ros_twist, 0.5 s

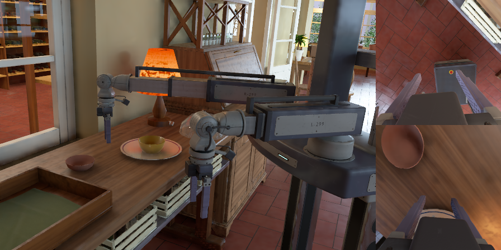R 659 -430 78, 0 10 -99, 0 -99 -10, 58. L 470 170 77, 0 0 -100, 0 -100 0, 80. Camera 796 990 586, -31 -90 -30, -95 31 5

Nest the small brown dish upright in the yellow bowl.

right_twist: {linear: {x: 0.160, y: 0.137, z: -0.002}, angular: {x: -0.13, y: -0.01, z: 0.00}}
right_gripper: {position: 0.058}
left_twist: {linear: {x: 0.001, y: 0.000, z: 0.000}, angular: {x: 0.00, y: 0.00, z: 0.00}}
left_gripper: {position: 0.080}
